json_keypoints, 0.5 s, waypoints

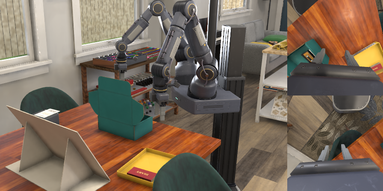R 459 -216 147, 0 0 -100, -6 100 0, 40. L 343 363 135, 1 -1 -100, -13 99 -1, 66. Base. Camera 679 1842 734, -16 -94 -31, -99 17 0
{"right": {"points": [458.6, -216.1, 266.5, 460.7, -245.8, 146.5, 457.1, -185.6, 146.6]}, "left": {"points": [342.5, 363.5, 254.8, 337.9, 405.5, 134.5, 348.8, 320.0, 135.1]}, "base": [0.0, 0.0, 0.000]}

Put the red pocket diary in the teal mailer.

{"right": {"points": [459.6, -216.7, 266.3, 461.2, -246.0, 146.1, 457.6, -185.9, 146.5]}, "left": {"points": [367.2, 500.5, 244.8, 379.2, 542.1, 124.8, 355.5, 459.3, 124.7]}, "base": [0.0, -0.1, 0.000]}
